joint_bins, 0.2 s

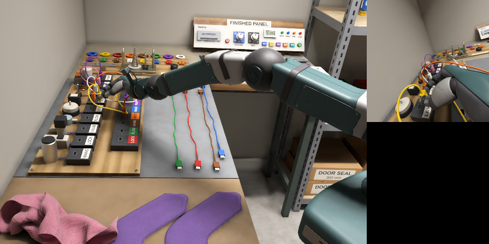R joints -18 73 48 -9 71, 880 313 88, 45 75 -48, 86 -51 2, 5, tips 14 32 125, 17 59 126, 7 45 63. Torso joints 626. Base. Camera -165 680 608, 72 -48 -49, -53 -85 6

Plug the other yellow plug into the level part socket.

126 145 100 139 129 0 128 128 128 128 129 128 128 128 128 128 128 128 128
